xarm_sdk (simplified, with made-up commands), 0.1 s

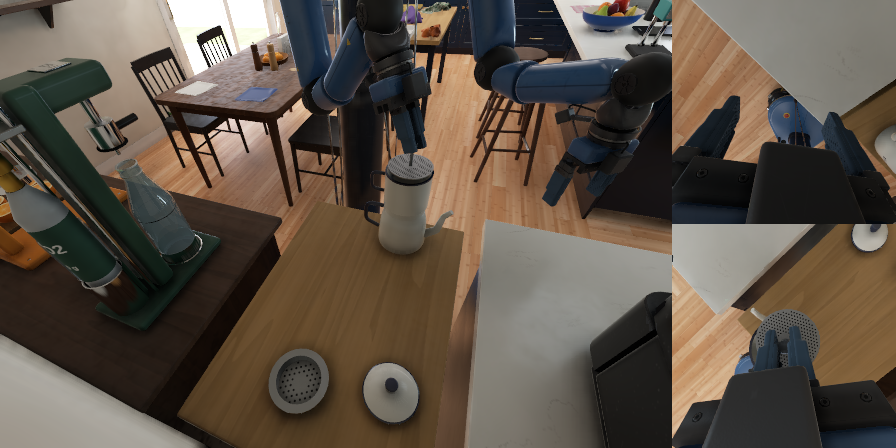R 481 -75 283, 45 18 -88, 39 -92 1, 13. L 572 249 157, 0 0 -100, 0 -100 0, 94. Base. Camera 943 -310 582, -70 11 -70, 22 97 -7
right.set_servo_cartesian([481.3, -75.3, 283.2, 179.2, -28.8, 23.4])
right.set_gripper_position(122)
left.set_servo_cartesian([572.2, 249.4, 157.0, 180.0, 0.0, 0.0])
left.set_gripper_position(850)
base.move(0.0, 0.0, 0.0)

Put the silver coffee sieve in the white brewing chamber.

right.set_servo_cartesian([464.3, -67.7, 276.9, 179.4, -28.7, 23.6])
right.set_gripper_position(0)
left.set_servo_cartesian([572.9, 249.5, 156.6, 180.0, 0.0, 0.0])
base.move(-0.1, 0.0, 0.0)
